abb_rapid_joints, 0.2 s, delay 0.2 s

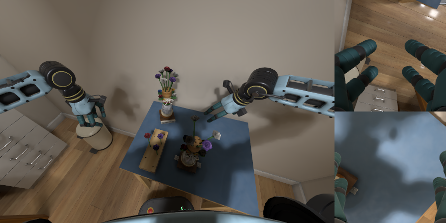R joints 119 74 -124 125 -98 66 -53, 454 -267 221, 29 7 -95, 26 -97 1, 112, tips 18 -65 131, 19 65 131, -19 64 131, -19 -65 131. L joints 98 65 -99 109 96 -84 41, 455 271 220, -1 -8 -100, -100 4 1, 31, tips 19 24 131, 19 -23 131, -19 -23 131, -19 23 131. Torso joints 756. Base. Camera 133 -2 650, 63 -5 -78, -7 -100 0
T_ROB_R: MoveAbsJ [119.4,74.0,-123.9,125.3,-97.7,66.4,-53.4], vmax, fine, tool0;
T_ROB_R: g_MoveTo 111.7;
T_ROB_R: Set_thumb [18.1,-64.6,131.4];
T_ROB_R: Set_index [18.6,64.6,131.3];
T_ROB_R: Set_middle [-18.6,64.5,131.2];
T_ROB_R: Set_ring [-18.6,-64.9,131.0];
T_ROB_L: MoveAbsJ [97.9,64.9,-99.4,108.7,95.7,-84.1,41.1], vmax, fine, tool0;
T_ROB_L: g_MoveTo 31.3;
T_ROB_L: Set_thumb [18.8,24.1,131.2];
T_ROB_L: Set_index [18.6,-23.4,131.0];
T_ROB_L: Set_middle [-18.6,-23.4,130.8];
T_ROB_L: Set_ring [-18.6,23.5,131.0];
Set_torso [755.6];
Set_base [0.0,0.0,0.0];

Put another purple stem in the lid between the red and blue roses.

T_ROB_R: MoveAbsJ [119.2,73.4,-123.9,124.7,-97.5,66.2,-53.5], vmax, fine, tool0;
T_ROB_R: Set_thumb [18.2,-64.6,131.5];
T_ROB_R: Set_index [18.6,65.4,131.3];
T_ROB_R: Set_middle [-18.6,65.2,131.3];
T_ROB_R: Set_ring [-18.6,-65.1,131.1];
T_ROB_L: MoveAbsJ [97.7,64.5,-99.4,108.0,95.7,-84.0,40.8], vmax, fine, tool0;
T_ROB_L: g_MoveTo 31.2;
T_ROB_L: Set_thumb [18.8,24.5,131.2];
T_ROB_L: Set_index [18.6,-23.2,131.0];
T_ROB_L: Set_middle [-18.6,-23.2,130.9];
T_ROB_L: Set_ring [-18.6,23.1,131.1];
Set_base [-26.5,-45.9,10.7];
